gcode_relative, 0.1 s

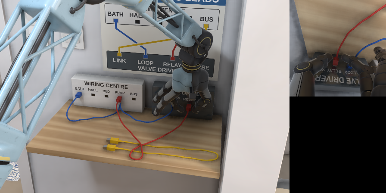R 814 -289 67, 30 5 -95, -15 99 0, 24, tips 0 -28 175, 30 104 171, 0 20 178, -30 110 168. Camera -244 -392 626, 87 21 -44, 24 -97 1

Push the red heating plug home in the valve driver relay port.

G91 G1 X0.0 Y0.0 Z0.0 A0.0 B0.0 C0.0 S23.8
M100 (index) 0.0 3.8 -3.0
M100 (middle) 0.0 -1.6 0.0
M100 (ring) 0.0 3.5 -3.3
